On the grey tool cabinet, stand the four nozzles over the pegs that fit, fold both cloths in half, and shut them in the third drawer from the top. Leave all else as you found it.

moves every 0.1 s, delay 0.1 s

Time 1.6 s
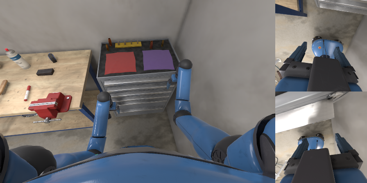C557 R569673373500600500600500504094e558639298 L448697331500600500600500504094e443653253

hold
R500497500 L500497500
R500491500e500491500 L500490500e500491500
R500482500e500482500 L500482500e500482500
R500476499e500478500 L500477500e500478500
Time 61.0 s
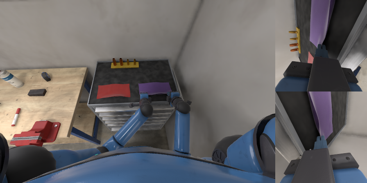C557 R556671360495561579497421561002e548652236 L507671357496560580503580440002e453652256

hold
L500500500
hold
hold
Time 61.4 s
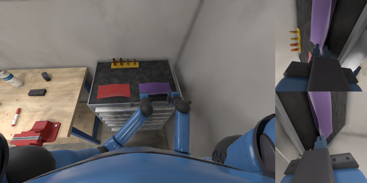C557 R556671360495561579497420561014e548652236 L507671358496560580503580440015e453652256

hold
R500497496 L500498496
R500488491 L500489491
R501478488500500500510 L501478489500500500510
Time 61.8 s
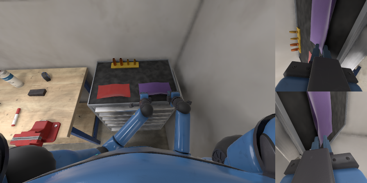C557 R556668358495561579497421561016e548652234 L507669356496560580503580440016e453652255

R501472487 L501472488
R500471490500500500512 L500472490500500500522
R500476494 L500476493
R500484497 L500484497
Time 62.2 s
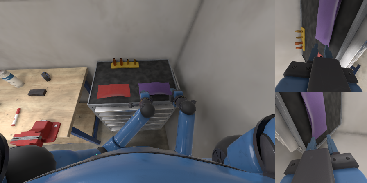C557 R557657354495561579497420561038e548652235 L507657351496560580503580440037e454652256

R500493500 L500493500
hold
R500500500 L500499500
hold
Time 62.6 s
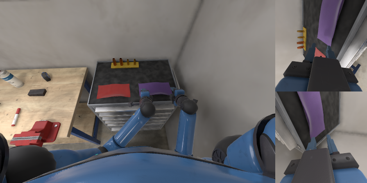C557 R556655354495561579497421561038e548652235 L507655351496560580503580440038e455652256

hold
hold
B499501500
B490500500
B476499500
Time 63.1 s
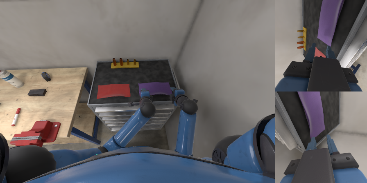C557 R556655353495561579497421561038e548652233 L507655351496560580503580440038e455652254

B461499501
B452499501
B450498500
B455498500
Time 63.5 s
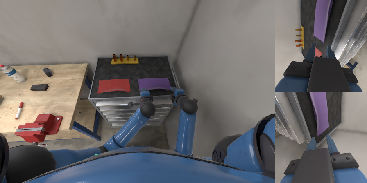C557 R556655354495561579497421561038e548652232 L507655351496560580503580440038e455652253

B466499500
B483500500
hold
hold
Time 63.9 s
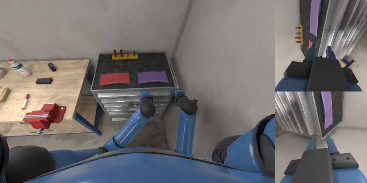C556 R556654354495560580497420560038e548652238 L507654352496560580503580440038e454652258

hold
hold
hold
hold
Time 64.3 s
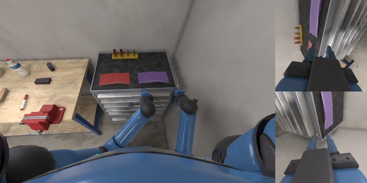C557 R557655353495561579497421561038e548652234 L507655351496560580503580440038e455652255

hold
hold
hold
R499502500
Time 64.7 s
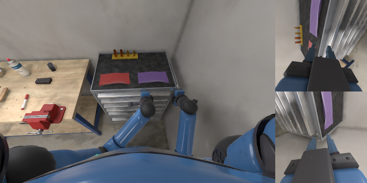C557 R557655353495561579497421561038e548652235 L507655351496560580503580440038e455652256

R495512495498500500500
R489524492495500500500
R485535491494500499500
R483543491493501499500
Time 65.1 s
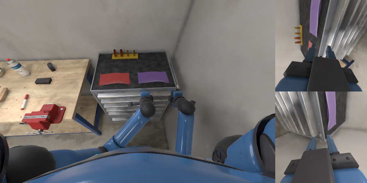C557 R553663352496565576497424564038e549651232 L507655351496560580503580440038e455652256

R485546493
R487547495499500500504
R491546498504500500500
R494545500508500500508
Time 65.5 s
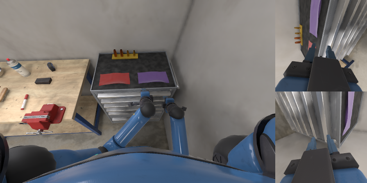C557 R547683349497568573497426568038e551650225 L507655351496560580503580440038e455652256

R497545502511500501500
R499545504513500501504
R500545505514500501500
R500545506514500501504
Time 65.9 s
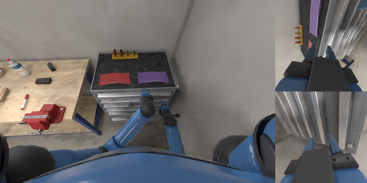C557 R546704351496554584498416554050e551650225 L507655351496560580503580440038e455652256

R501544505514500500500
R501542504514500500500
R500535503511500501500
R500525503508500501500
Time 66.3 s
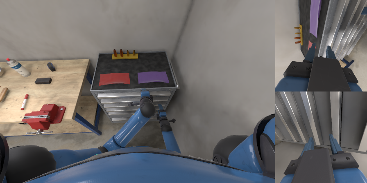C557 R546723352496535593498406535054e551652237 L507655351496560580503580440038e455652256

R500513501
hold
hold
hold
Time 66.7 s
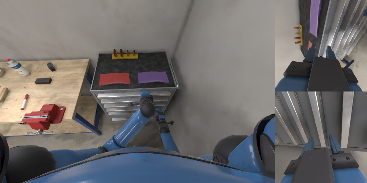C557 R546728353495530595499405530054e551653241 L507655351496560580503580440038e455652256

hold
hold
hold
hold
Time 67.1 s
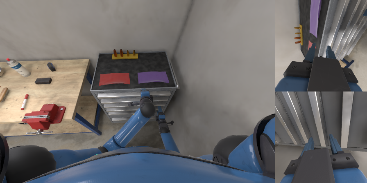C557 R546728353495531595499405531054e551653241 L507655351496560580503580440038e455652256

R500503510
R500506520501501499500
R500507525
R500508524
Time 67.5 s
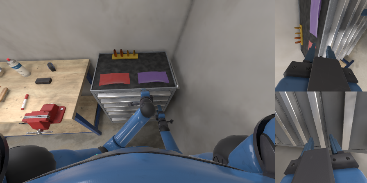C557 R545730359496530595498405530054e550653251 L507655351496560580503580440038e455652256

R500506521
R499504515
R499502507
R500500502
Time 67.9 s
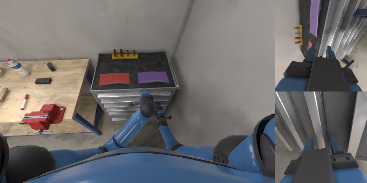C557 R545732366497530595498405530054e550653259 L507655351496560580503580440038e455652255

hold
R500500500500500500460
R500500500500500500460
R500500500500500500460
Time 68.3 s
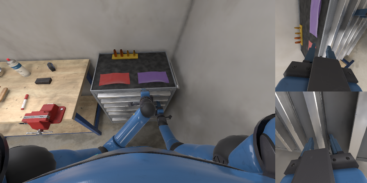C557 R545732367497530595498405530054e550653261 L507655351496560580503580440038e455652256

hold
R500499500500500500461
hold
hold
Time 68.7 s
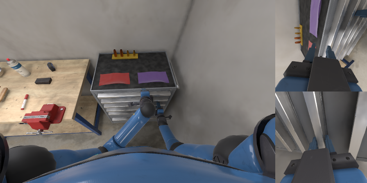C557 R545732367496530595499404529028e550653261 L507655351496560580503580440038e455652256

hold
hold
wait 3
R501500500
hold
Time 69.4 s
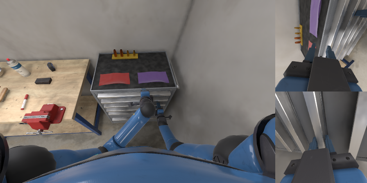C557 R545732367496529596499404529028e550653261 L507655351496560580503580440038e455652256

hold
hold
R501500492
R501500482
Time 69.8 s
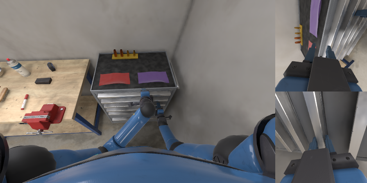C557 R546732366496529596499404529028e550653260 L507655351496560580503580440038e455652255

R502500468
R502500456
R503500450
R503501451
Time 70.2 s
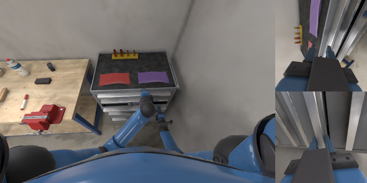C557 R546732351496529596499404529028e551653244 L507655351496560580503580440038e455652255

R503501454
R502501455
R502501455
R502501454
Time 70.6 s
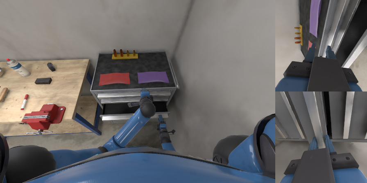C557 R547732331496529596499404529028e551651228 L507655351496560580503580440038e454652255

R502501453
R502501453
R502501454
R502501456
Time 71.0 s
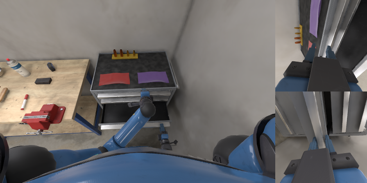C557 R548732312496529596499404529028e552647215 L507655351496560580503580440038e454652256

R501501462
R501501471
R500501484
hold
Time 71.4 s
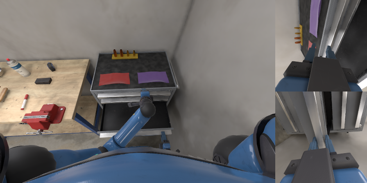C557 R548732300496528596499404528028e551644209 L507655351496560580503580440038e454652256

hold
hold
R499501499498500500526
hold
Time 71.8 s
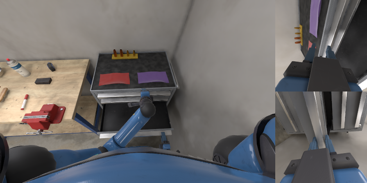C557 R548732300496528596499404528028e551644209 L507655351496560580503580440038e454652256

hold
hold
R500500501
hold
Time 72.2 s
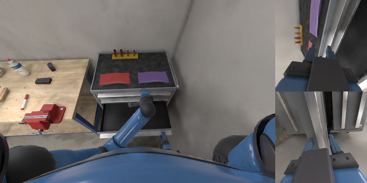C557 R548733300496530595498405530054e551643208 L507655351496560580503580440038e455652256

R501497494
R502491483500500500500
R502481482499500500500
R501468491495500500500
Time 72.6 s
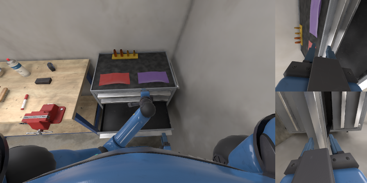C557 R549730295496531595499405530054e552641204 L507655351496560580503580440038e454652255

R499460503491500499500
R499458515489500499500
R499460525489500500500
R498464533490500500500
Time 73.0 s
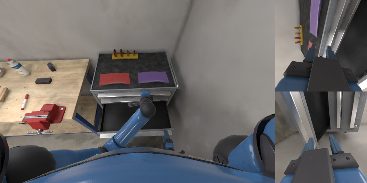C557 R549711300497546589498411546054e553630189 L507655351496560580503580440038e455652256

R498467537490500500500
R499468537490500499500
R499468536490500499500
R498468536490500500500
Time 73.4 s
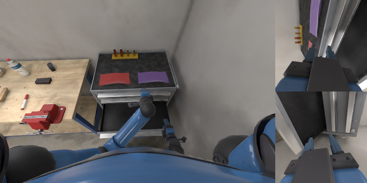C557 R548696316497559581497419559054e553634194 L507655351496560580503580440038e455652256

R498468536489500500500 L500500502498500500500
R498468536489500499500 L500502509494500500500
R499468536489500499500 L500504516490500500500
R499469536489500500500 L501506520486501499500
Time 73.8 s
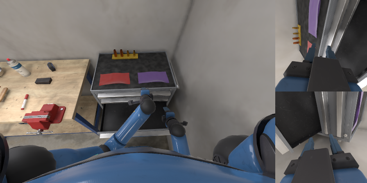C557 R547681332498571570497430571054e552645212 L507656355496567574503575433038e458651261

R499469536489500500500 L501506522484501499500
R499470537488500499500 L500505522483500500500
R500473539487500499496 L500505522483500500500
R502478541486501500500 L500505522484501499500
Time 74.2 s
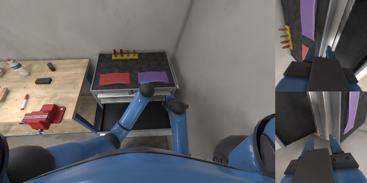C557 R547668349498582557496443582054e550653243 L507659365497583555503555417038e466645275

R505482542485501500492 L500504522484501499500
R507486543483501500500 L500504522483501499500
R508491544482501499495 L500504522484501499500
R509495543483501499500 L500503522484500499500
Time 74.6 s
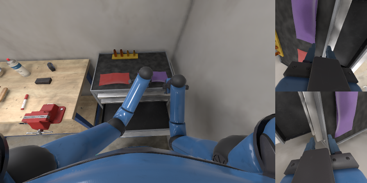C557 R550662368499594534497466594041e550648280 L507661375499594533502533406038e470635292

R510497539484501500497 L500502519485500499500
R508497531487501500500 L500501515488501500500
R505498520492501499500 L500501510492501500500
R502499508
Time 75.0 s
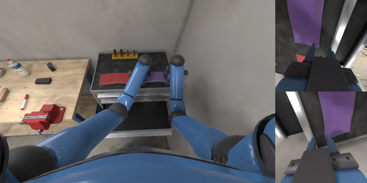C557 R553662381500599516499484599038e551639298 L508662381499599515502515401038e472626302

R500498501500500500500
hold
hold
hold
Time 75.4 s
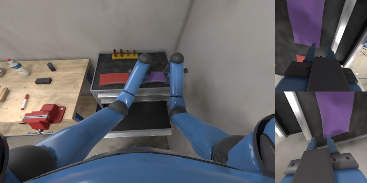C557 R553661383500599514499486599038e552637302 L508662382500599514501514401038e473624305

hold
hold
hold
hold
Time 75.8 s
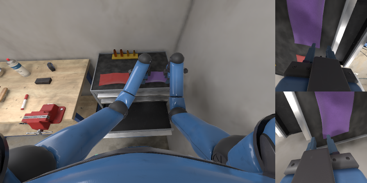C557 R553661383500599514499486599038e551637302 L508662382500599514501514401038e473624304

L501499500
hold
hold
hold
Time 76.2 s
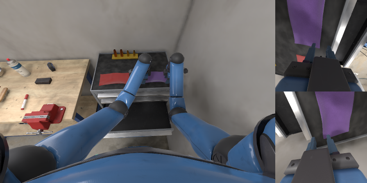C557 R553661383500599514499486599038e551637302 L508662382500599514502514401038e473624305

R501510503497499500500 L499510502497499500500
R502520506494499500500 L498519504495499500500
R502524508494500500500 L498523506494499500500
R502523508495500500500 L499522507495500500500
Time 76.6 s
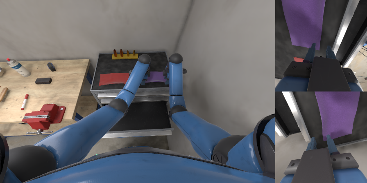C557 R554669385500600508498492600038e552635305 L507669384499600508503508400038e473621308

R501519504 L500518504497500500500
R500513501500499500492 L500512500499500500491
R500506499 L500505499
R500503500500500500483 L500503500500500499483
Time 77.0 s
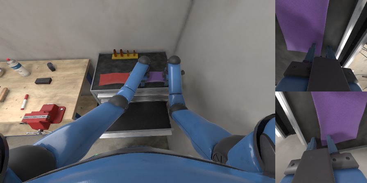C557 R554674387500600506497494600038e552634306 L507674386499600505503505400037e473618311

R500503502 L500503501
R500502502499500500475 L500502502500500500475
R500501502 L500502502
R500501501500500500493 L500502501500500500493
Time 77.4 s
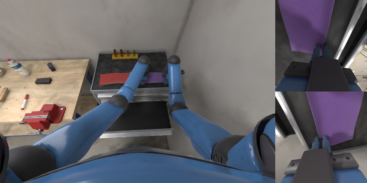C557 R554674388500600505498495600014e552633307 L507674386500600505503505400013e473618311

R500501501500500500493 L499502501499500500494
R500504501 L499502501499500500495
L500502502
R500504501
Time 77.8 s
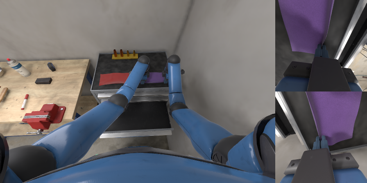C557 R554673388500600505498495600007e552633308 L507674387500600505503505400003e474617312

hold
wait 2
R500503500 L500501501
R500498500 L500495500
R500493500 L500490500
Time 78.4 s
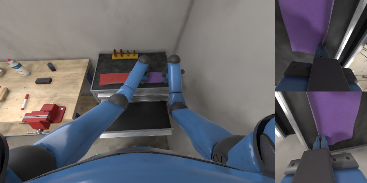C557 R554673388500600505498495600006e552633308 L507673386500600505503505400002e473617311

R500494499 L500492500
R500497499500500500495
hold
hold
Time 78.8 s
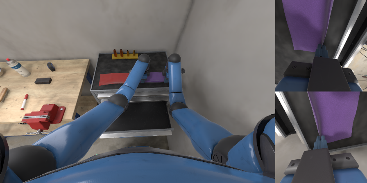C557 R554671387500600505498495600004e552633307 L507671386500600505503505400002e473617311

R500499500
hold
hold
hold
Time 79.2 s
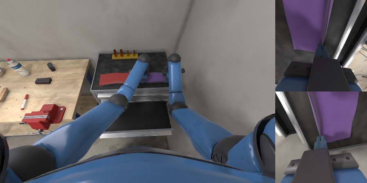C557 R554671388500600505498495600002e552633307 L507671386500600505503505400002e473617311

R500489501505500501500 L500490501505500501500
R500478502511500501500 L500478503511500501500
R500470499515500501500 L500470500515500501500
R500465495517500500500 L500465496517501501500
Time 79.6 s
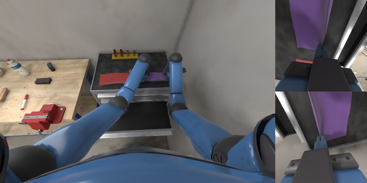C557 R554665388499599516498484599002e552636303 L507665387499599516503516401002e473623305

R500463488518500500500 L500462489518501501500
R500463482518500501500 L501462482518500500500
R500466475518500501500 L500466474518499500500
R499472468517500500500 L498472467517499501500
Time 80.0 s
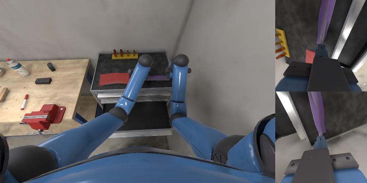C557 R554648382499591542498458591002e552643291 L507648381499591542502542409002e472634293

R496485460514499500500 L496485459514500501500
R494498454511499501500 L494498453511499501500
R493508453509499501500 L493508452509499501500
R493517456507499500500 L493517454507499501500
